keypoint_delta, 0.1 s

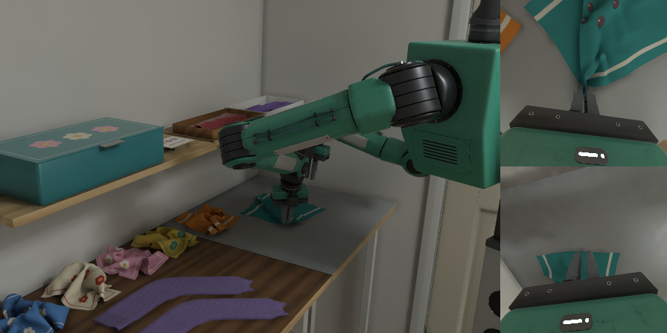R 233 593 1826, -7 100 5, 87 8 -50, 11. L 133 660 1575, -5 97 24, 98 0 22, 5. Base. Camera 689, 1 30 96, 100 -3 0

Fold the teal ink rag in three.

R501506492502501499502500499 L502502495502498508494498507 B500500500
